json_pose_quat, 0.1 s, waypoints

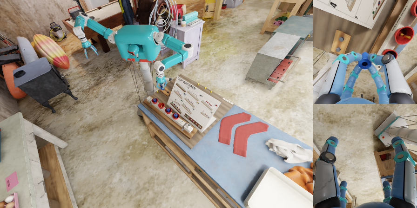R 310 -375 1236, 1 1 -100, 1 100 1, 126, tips 0 -73 123, 72 0 123, 0 72 123, -72 0 123. L 431 383 1035, 0 -1 -100, 76 65 0, 21, tips 0 17 123, 17 0 123, 0 -18 124, -18 0 123. Base. Camera 1202 718 1849, -55 -31 -78, -33 94 -14
{"right": {"position": [0.310, -0.375, 1.236], "rotation": [0.006, 0.007, 1.000, 0.006], "gripper": 0.126, "thumb": [0.000, -0.073, 0.123], "index": [0.072, 0.000, 0.123], "middle": [0.000, 0.072, 0.123], "ring": [-0.072, 0.000, 0.123]}, "left": {"position": [0.431, 0.383, 1.035], "rotation": [0.001, 0.419, 0.908, -0.003], "gripper": 0.021, "thumb": [0.000, 0.017, 0.123], "index": [0.017, 0.000, 0.123], "middle": [0.000, -0.018, 0.124], "ring": [-0.018, 0.000, 0.123]}, "base": [0.000, 0.000, 0.000]}

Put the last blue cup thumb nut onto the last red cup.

{"right": {"rotation": [0.005, 0.011, 1.000, 0.006]}, "left": {"position": [0.503, 0.374, 1.059], "rotation": [0.001, 0.110, 0.994, -0.003], "gripper": 0.006, "thumb": [0.000, 0.011, 0.121], "index": [0.009, 0.000, 0.120], "middle": [0.000, -0.009, 0.120], "ring": [-0.010, 0.000, 0.120]}, "base": [0.000, 0.000, 0.001]}
